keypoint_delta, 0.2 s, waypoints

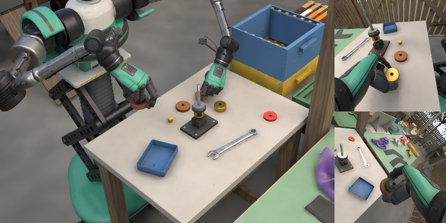R -127 825 1039, 0 100 1, 94 0 -34, 50, tips 15 13 125, 24 78 125, 6 78 126, -10 43 56, -22 42 51. L 72 1102 1411, -42 90 8, 18 0 98, 30, tips 16 -15 124, 16 -75 125, 6 -45 63, -10 -43 56, -22 -42 51. Base. Camera 1941, -4 64 77, 100 6 0

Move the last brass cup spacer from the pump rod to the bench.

R500499500514501495486501505t501519497i499491499m500489498r500500500l500500500 L500500500501500508498500492t499506500i499492500m500501506r500501502l500500503 B500500500
